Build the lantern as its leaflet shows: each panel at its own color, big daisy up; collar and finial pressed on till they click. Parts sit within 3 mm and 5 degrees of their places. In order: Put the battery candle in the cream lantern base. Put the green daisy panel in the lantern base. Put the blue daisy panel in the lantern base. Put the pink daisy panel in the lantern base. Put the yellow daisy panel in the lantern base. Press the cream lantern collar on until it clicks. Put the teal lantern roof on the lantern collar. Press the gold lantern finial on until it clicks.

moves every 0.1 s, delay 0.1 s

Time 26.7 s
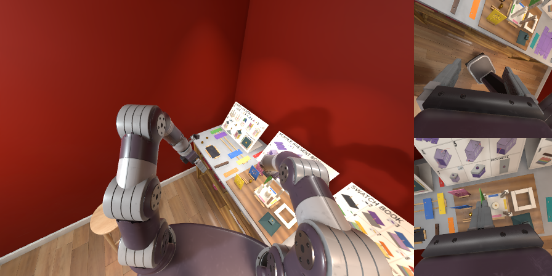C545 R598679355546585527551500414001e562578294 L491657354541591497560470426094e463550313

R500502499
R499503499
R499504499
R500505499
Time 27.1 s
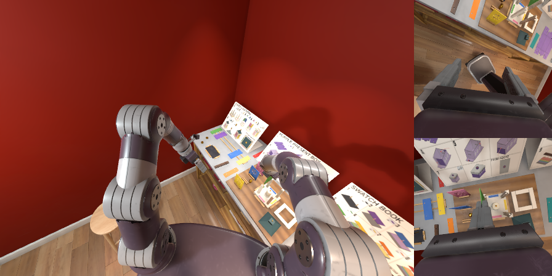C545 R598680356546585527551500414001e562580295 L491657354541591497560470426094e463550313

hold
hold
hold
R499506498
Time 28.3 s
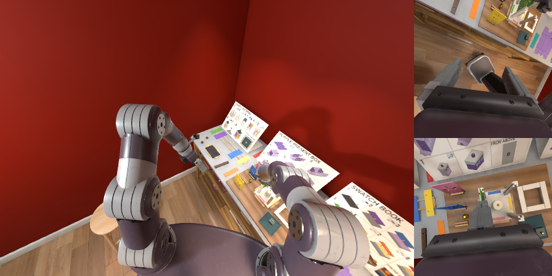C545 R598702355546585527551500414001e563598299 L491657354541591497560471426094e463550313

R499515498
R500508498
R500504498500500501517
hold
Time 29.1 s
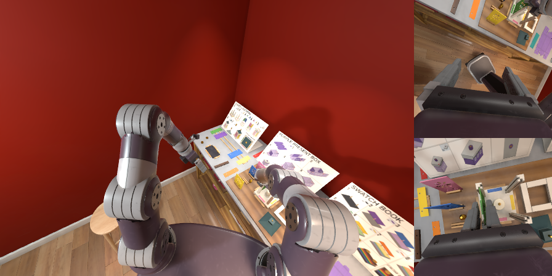C545 R598707355545585526551500414018e563602300 L491657354541591497560470426094e463550313

R500489499
R500480499500499500500
R499479501500493500500
R498485503500487500503
R498490507500483500500
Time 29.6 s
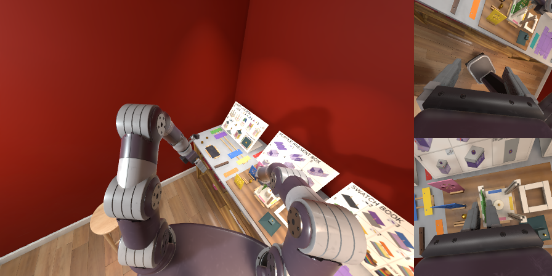C545 R597701356544585530556500417019e564595298 L491657354541591497560470426094e463550313

R497493511500481500500
R496497512500481500500
R495498513500481500503
R495499513500481500500
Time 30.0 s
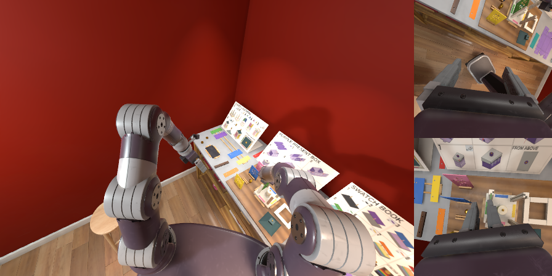C545 R596699361534585540576500435024e566595297 L491657354541591497560470426094e463550313

R495499513501481500500
R494499512501480500500
R494499511500480500504
R495498512500481500500
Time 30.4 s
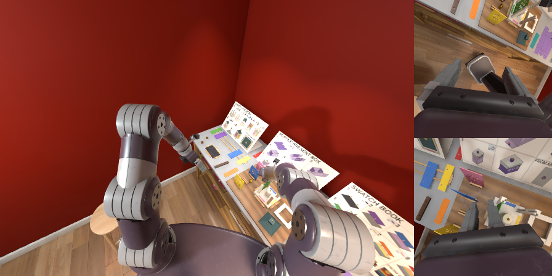C545 R594699366524585547590500456024e568596297 L491657354541591497560470426094e463550313

R495499512501481500500
R495499512501481500500
R494499511500481500504
R494498512500481500500
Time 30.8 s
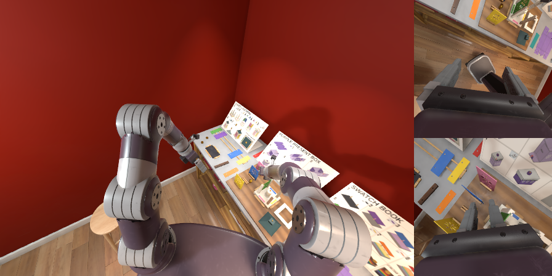C545 R592699371510585552598500482028e571597299 L491657354541591497560470426094e463550313

R494499511500480500500
R494499511501480500500
R495499511501481501504
R494499510500481501500
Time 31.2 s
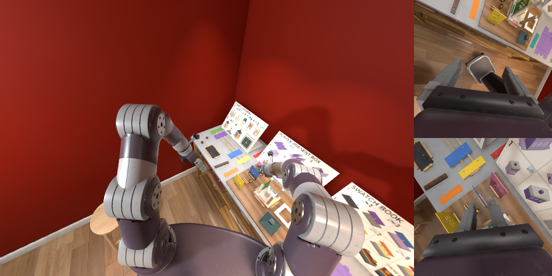C545 R589699377493585552599499514036e576599304 L491657354541591497560471426094e463550312

R494499510500481500500
R495499510500481500500e507513508 Le500501502
R495501508501483500500e507514508
R497503504501487500500e505511507
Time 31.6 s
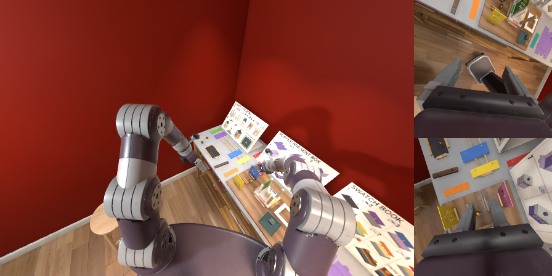C545 R587699381480585549593500538036e579602307 L491657354541591497560471426094e463550313

R497503501500491500500e504510504 Le500502501
R498502500
hold
hold
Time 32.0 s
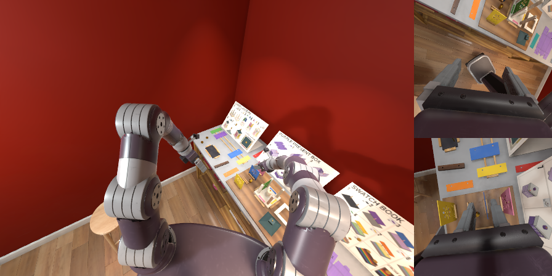C545 R586700382473585545586500550036e580605308 L491657354541591497560471426094e463550312

R500499499
hold
hold
R499509499500500500490
R499518500500499500485
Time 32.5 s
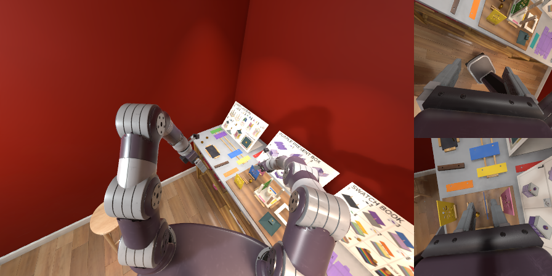C545 R586701382474585546587500550034e580605308 L491657354541591497560470426094e463550312

R500524500
R500524499501500500500
R500519498
R500510499
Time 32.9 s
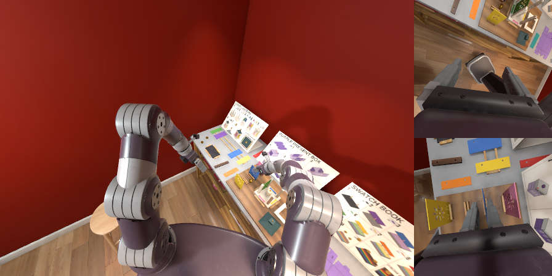C545 R586712382473585545586500551021e581615310 L491657354541591497560471426094e463550312

R500503499
hold
hold
R499499499500500500479
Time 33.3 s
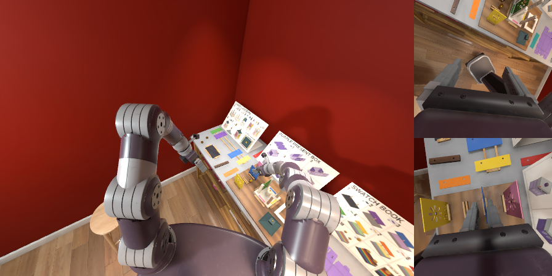C545 R586713382473585546586500551021e581616310 L491657354541591497560471426094e463550312

hold
hold
hold
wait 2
R500490499
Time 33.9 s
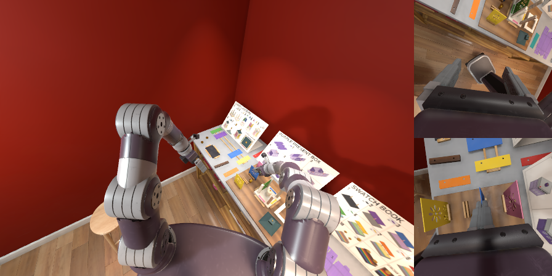C545 R586713382473585546586500551001e581616310 L491657354541591497560470426094e463550312

R500479499
R500466499
R500458498
R503451495
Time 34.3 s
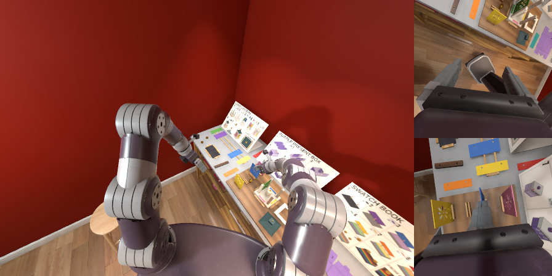C545 R586701382473585546586500551001e580605308 L491657354541591497560470426094e463550312

R506450490
R513454483
R519460476
R524469468
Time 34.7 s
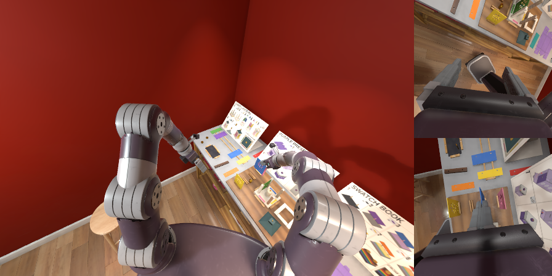C545 R591682376473585546586500550001e582589302 L491657354541591497560470426094e463550312

R528477463
R531485460499500500500
R532491460
R531494461e513496478 Le500500502
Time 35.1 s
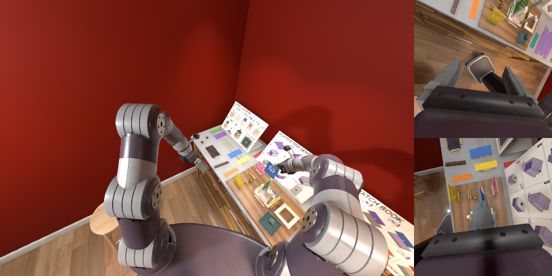C545 R604675361473585546587500550001e587582292 L491657354541591497560470426094e463550313

R527496465
R518503476
R508511487
R502510495
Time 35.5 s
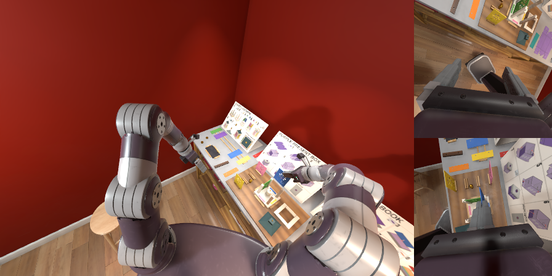C545 R611676352473584546586500550001e590582287 L491657354541591497560470426094e463550313

hold
R500500499
hold
hold
